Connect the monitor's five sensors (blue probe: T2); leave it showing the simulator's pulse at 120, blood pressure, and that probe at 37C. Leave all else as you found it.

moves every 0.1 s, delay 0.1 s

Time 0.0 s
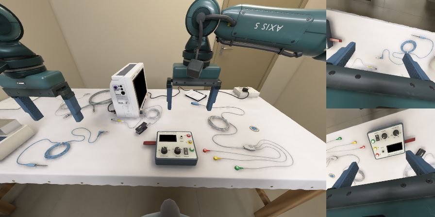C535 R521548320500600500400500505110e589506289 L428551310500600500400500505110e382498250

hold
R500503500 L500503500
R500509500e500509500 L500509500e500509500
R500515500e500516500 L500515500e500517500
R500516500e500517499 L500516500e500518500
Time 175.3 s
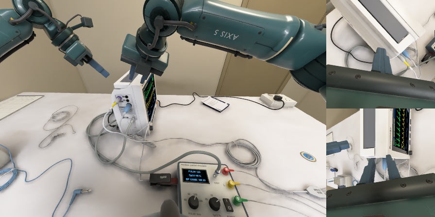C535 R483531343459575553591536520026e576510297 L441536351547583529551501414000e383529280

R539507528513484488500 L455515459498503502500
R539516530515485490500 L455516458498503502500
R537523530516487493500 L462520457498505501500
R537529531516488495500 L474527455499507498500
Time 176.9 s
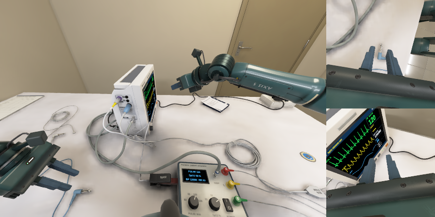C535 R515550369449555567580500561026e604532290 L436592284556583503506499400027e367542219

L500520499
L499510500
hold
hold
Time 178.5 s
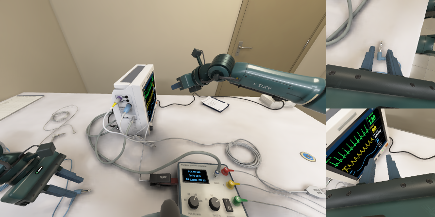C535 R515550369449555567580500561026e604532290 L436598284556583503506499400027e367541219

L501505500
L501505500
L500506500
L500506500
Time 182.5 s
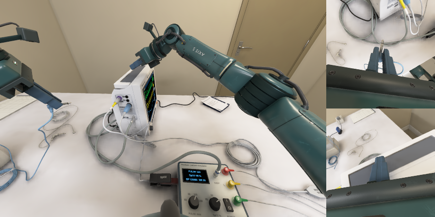C535 R466532375419550531536500593000e557531305 L426537314517594529573508432010e371532261

R500507500500500500500 L501477498495493509500e514478525
R500507500 L502477498495494509500e513469513
R500508500 L505478500496492509500e513459502
R500510500 L514480503502484509500e517454500
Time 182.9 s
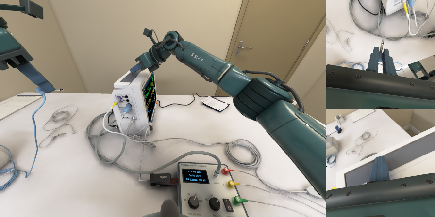C535 R466535375419550530535500594000e558533305 L428528314503597524578513438010e377519267

R500510500 L524489507509477508500e519457501
R501510501 L529513512517476503500e512473497
L531535515523479498500e505491500
L535543517524483497500e509496512
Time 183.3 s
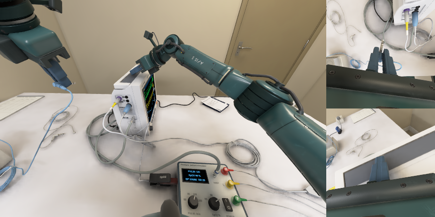C535 R466536375418549531535500594000e559534306 L439532319486589543592528473010e382507267

R500511501 L540540517520487497500e521490524
L547530517512493498500e534483532
L548522518505497498500
L537521518
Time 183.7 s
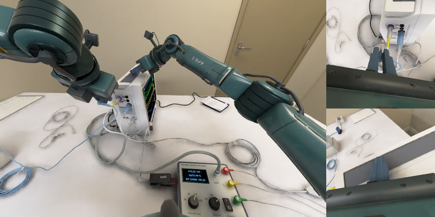C535 R466536375418548531535500594000e559534306 L460546327480579558595530492010e396501280

L522523517
L510521515
L503518512
L500511506
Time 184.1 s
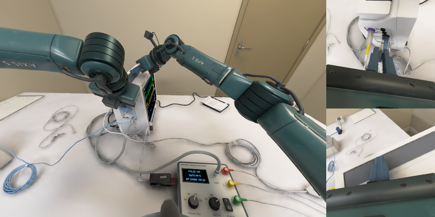C535 R466536375418548531535500594000e559534306 L464555333480579558595530492010e402503287

L500504502500501500500
L500500501
hold
hold
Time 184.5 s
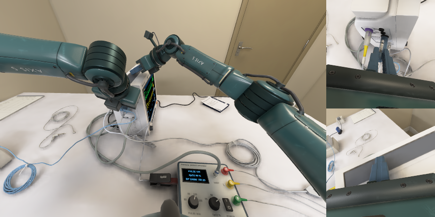C535 R466536375418548531535500594000e559534306 L464555333481579558595530491010e402503288

hold
R500513502 L499502506500498500500
R500515502 L498503510500497500500
L498503508
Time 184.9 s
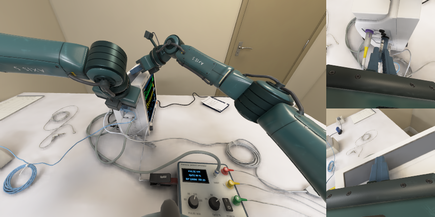C535 R466536375418548531535500594000e559535306 L464555335479579558595530493010e403504289

R500516502 L499502504
L500501505
L500501507
L500501508
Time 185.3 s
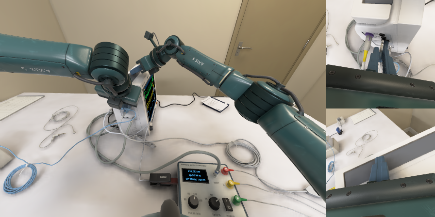C535 R466536375418547531535500594000e559535306 L463556336479579558595530494010e403504289

L500501507
L500500505
hold
hold
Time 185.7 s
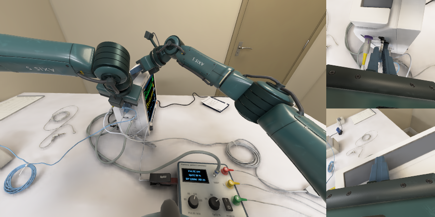C535 R466536375418547531535500594000e559535306 L464556337479579557595530493010e403504290

L500500507
L500501511
L500501513
L500501511e504498501
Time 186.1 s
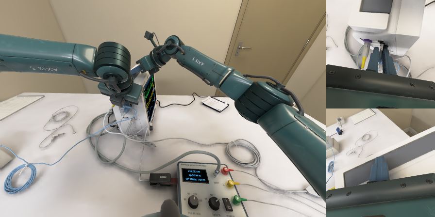C535 R466536375418547531535500594000e559535306 L464556340479579557595530493010e404505290

L500501509
hold
hold
hold
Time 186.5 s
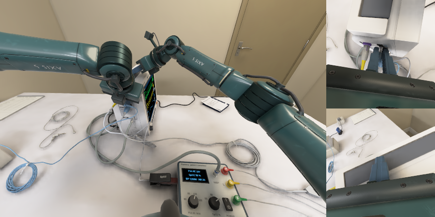C535 R466536375418547531535500594000e559535306 L464556341479579557595530493010e405504290

hold
L499501505500500500510
hold
hold
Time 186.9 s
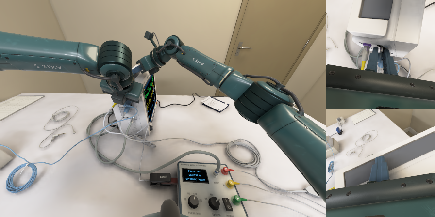C535 R466536375418547531535500594000e559535306 L464556342479579557595530493020e405504290

L500501502501500500500
L500497500500500499500
L500490496499500499500
L499489490495499495480
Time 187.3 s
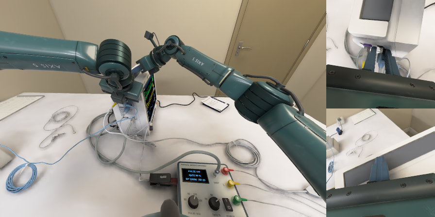C535 R466536375418547531535500594000e559535306 L464554341480580557595529493020e404504289

L498496485488499489500
R500516502 L497503483484498485500
L498505484485497484500
L499507488488497486500
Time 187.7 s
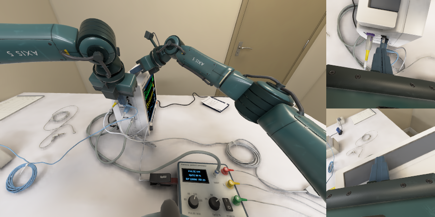C535 R466536375418547531535500594000e559535306 L463553333498592538600505493000e397507286

L499512494493499492500
L500513501497500497500
L501509507
L500505511
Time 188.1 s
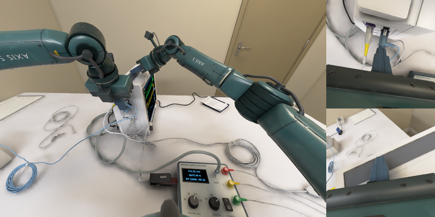C535 R466536375418547531535500594000e559535306 L463557332502594534600500493000e394511286

L500502512
L500500515
L501500518
L501501516
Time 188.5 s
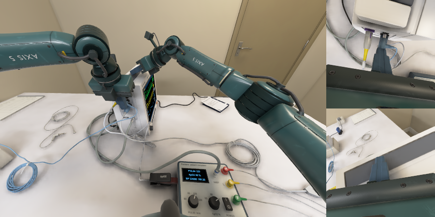C535 R466536375418548531535500593000e559535306 L464557335502595532600500493000e396511288

L500501512
hold
hold
L499493500e498494494
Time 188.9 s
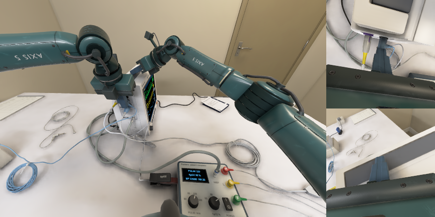C535 R466536375418548531535500593000e559535306 L464557336502595532600500493000e396511288

L498482491
L495467485
L488457487502502500526
L469471496503508500500
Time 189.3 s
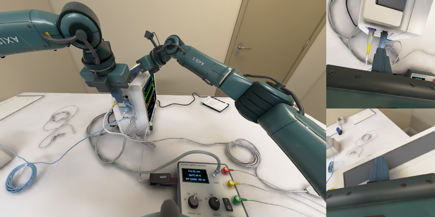C535 R466535375418547531535500594000e559535306 L460542330504593536600500490006e393507282

L450494505503513500500
L440508509503515500500e460532466
L441512510504515499500e464533463
L442517510504515499500
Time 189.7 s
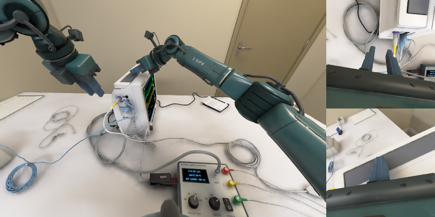C535 R466536375418547531535500594000e559535306 L438544333512591539596500471026e377519268

L443521510503515500500
L445525510502516500500
L447529510502516500500
L449533510501516500500
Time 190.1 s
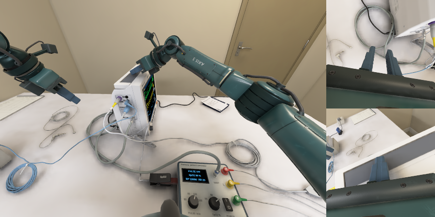C535 R466536375418547531535500593000e559535306 L415555336523589539587500450026e369533255

L450534509501516500500
L451535509501516500500
L451536509501517500500
L451536509501517499500
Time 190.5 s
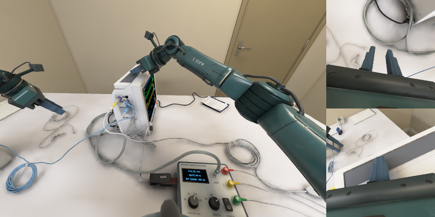C535 R466536375418547531535500593000e559535306 L394569339533588534572500431026e367538250

L452536509501516499500
L457535508501514500500
L464535507500512500500e505498517
L477534505500508500500e504499514
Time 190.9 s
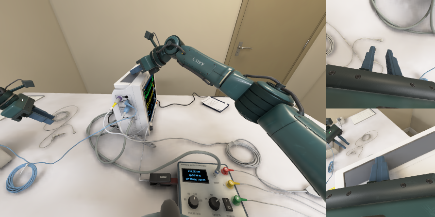C535 R466536375418547531535500593000e559535306 L374586343542587527555500417026e369539255

L488533503500504500500e502503509
L495530501e501504504
L499524501
L501513501
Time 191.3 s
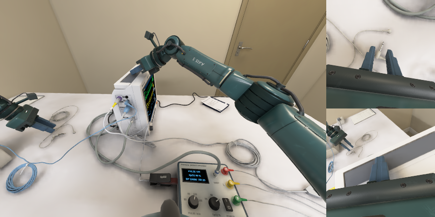C535 R466536375418547531536500593000e559535306 L372596343542587526553500416026e369540258

L500505501
hold
hold
hold
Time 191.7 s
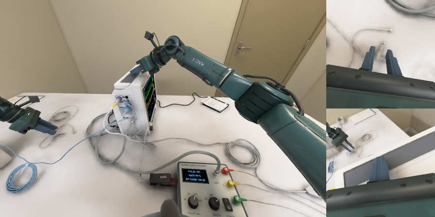C535 R466536375418547531535500593000e559535306 L372597343542587527554500416026e369540258

hold
L500502502
L500503502
L500503502500501500500
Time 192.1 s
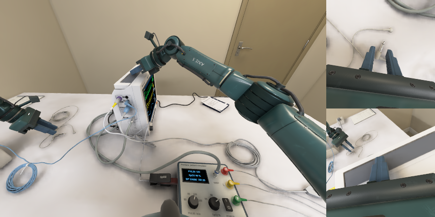C535 R466536375418547531535500593000e559535306 L372597343542587527554500416026e369540258

hold
L500501501500500500500
hold
L500502501500501500500
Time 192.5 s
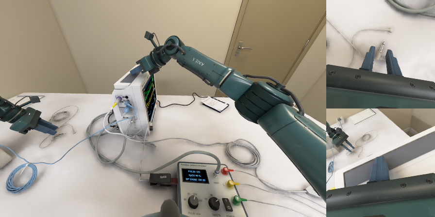C535 R466536375418547531535500593000e559535306 L372597343542587527553500415026e369540258

L500505501500504500500
L501507501499506500500
L501507501499507500500
L500507501500507500500
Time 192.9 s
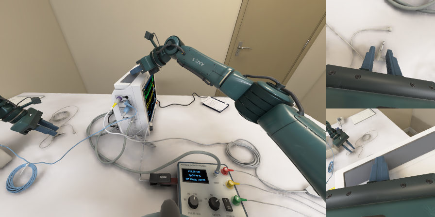C535 R466536375418547531535500593000e559535306 L372599343544587523545500411026e370540261

L500507501500507500500
L501507500499507500500
L501507500499507500500
L500507501500505500500
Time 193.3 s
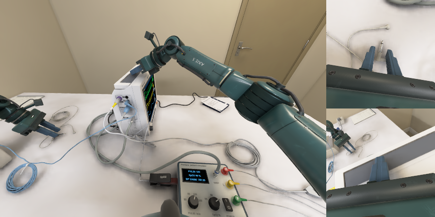C535 R466536375418547531535500593000e559535306 L373601343546587518537500407026e371541264

L500507501
L500507501
L500506501
L500506501
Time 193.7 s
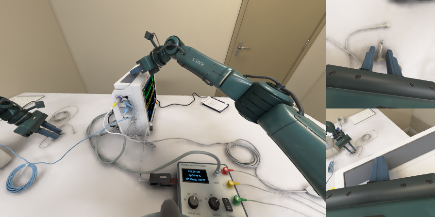C535 R466536375418547531535500593000e559535306 L373604343546587518535501406026e372542265

L500507501
R499501502500500500500 L500501501
hold
hold
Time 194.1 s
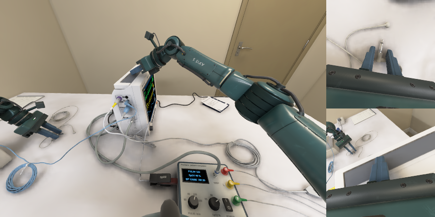C535 R466536375417546532535500593000e560535305 L373603342546587517535500406026e372541264

hold
hold
hold
L500501501500500500474
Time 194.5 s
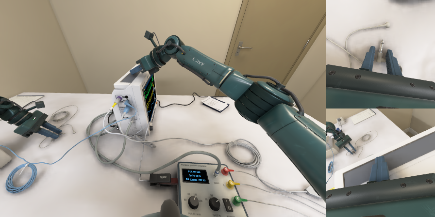C535 R466536375418547531535500594000e559535305 L373603342546587518535500406026e372542264

hold
hold
hold
hold
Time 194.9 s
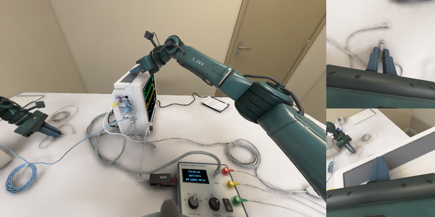C535 R466536375418547531535500593000e559535305 L373604343546587517535500406010e372542265

hold
hold
hold
hold
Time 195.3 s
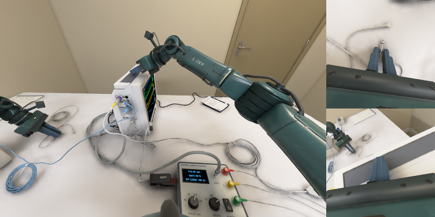C535 R466536375418547531535500594000e559535305 L373604343546587518535500406010e372542265

hold
L499501499
hold
hold
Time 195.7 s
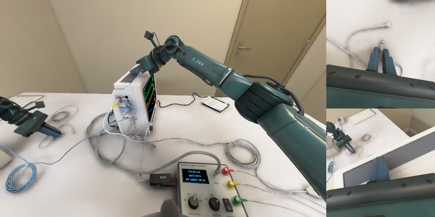C535 R466536375418547531535500593000e559535305 L373604342546587518535500406010e372542264

hold
L503487499
L507471499500499500500
L516456497500496500500
